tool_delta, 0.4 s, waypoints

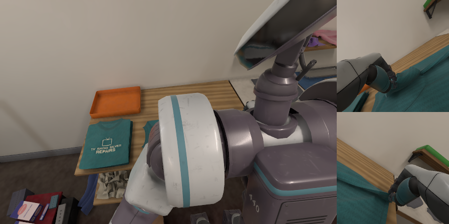R 446 824 783, -4 88 48, -9 -48 87, 0, tips 21 46 153, 30 63 155, 6 60 153. L -42 799 649, -4 86 51, 7 51 -86, 0, tips 21 -48 154, 31 -65 155, 8 -62 154. Base. Camera 1660, -5 71 71, 100 6 0

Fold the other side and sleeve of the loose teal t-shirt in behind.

R501496508487500500500t505539482i498473487m500492495 L501521512518501500500t505461481i497526487m499512493 B500500500
